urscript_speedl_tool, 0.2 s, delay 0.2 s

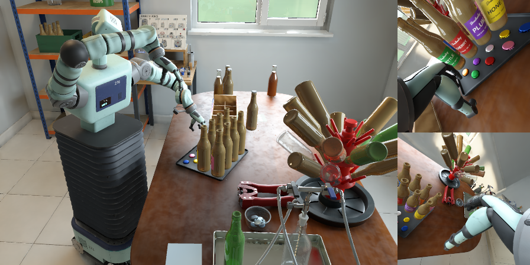R -110 474 1226, 0 100 0, 83 0 -56, 81, tips 13 -10 103, 18 89 104, 3 90 105. L -1 841 1499, 0 100 0, -87 0 49, 36, tips 13 -5 96, 13 -71 94, 5 -37 62. Base. Camera 899, 0 49 87, 100 0 0

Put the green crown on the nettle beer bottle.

speedl(in_tool([0.000, 0.000, 0.000, 0.00, 0.00, 0.00]), a=5) # right
rq_move(0) # right
set_thumb([0.000, 0.000, 0.000]) # right
set_index([0.000, 0.000, 0.000]) # right
set_middle([0.000, 0.000, 0.000]) # right
speedl(in_tool([0.013, -0.029, 0.003, 0.03, 0.00, 0.68]), a=5) # left
rq_move(173) # left
set_thumb([0.001, -0.014, 0.002]) # left
set_index([0.000, 0.012, 0.001]) # left
set_middle([0.000, 0.000, 0.000]) # left
set_base([0.000, 0.000, 0.00])
